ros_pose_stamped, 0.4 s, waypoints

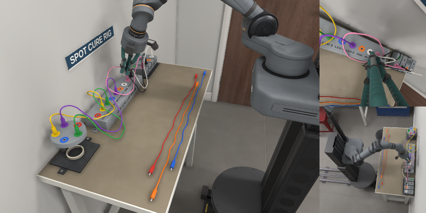R 684 7 127, 38 -9 -92, 86 -35 38, 15. Base. Camera 234 837 632, 26 -75 -61, -95 -32 -1
pose: {position: {x: 0.6841, y: 0.0065, z: 0.1275}, orientation: {x: 0.810, y: 0.553, z: 0.135, w: 0.145}}
gripper: {position: 0.0150}
base: {forward: 0.0000, left: 0.0000, turn_left: 0.000}

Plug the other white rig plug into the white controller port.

pose: {position: {x: 0.6883, y: 0.0064, z: 0.1045}, orientation: {x: 0.791, y: 0.565, z: 0.148, w: 0.183}}
gripper: {position: 0.0062}
base: {forward: 0.0001, left: 0.0000, turn_left: 0.000}
